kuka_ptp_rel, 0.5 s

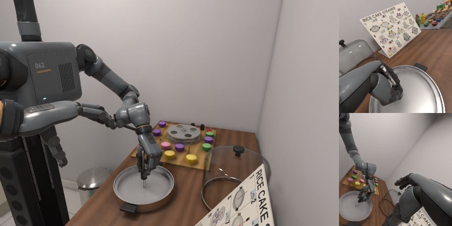R joints -7 46 35 130 109 -80 -34, 435 -290 332, 25 44 -86, 44 75 50, 96, tips 17 -13 122, 29 106 123, 6 107 125, -18 107 121. L joints 32 37 -61 115 30 -61 53, 475 -44 81, -17 -21 -96, -88 47 6, 8, tips 17 -29 124, 25 -63 125, 6 -44 67, -13 -41 59. Torso joints 761. Base. Camera 705 -627 544, -22 91 -35, 97 24 1

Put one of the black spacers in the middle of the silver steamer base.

L: PTP_REL {A1 -2.31, A2 -1.76, A3 -1.97, A4 -5.36, A5 -2.99, A6 4.97, A7 -1.10}
L: GRIP(0.0)
L: SET_thumb({thumb_x 0.1, thumb_y -4.6, thumb_z -1.2})
L: SET_index({index_x -0.9, index_y 4.2, index_z -1.6})
L: SET_middle({middle_x 0.0, middle_y -1.3, middle_z -3.2})
L: SET_ring({ring_x 0.1, ring_y -1.0, ring_z -2.1})
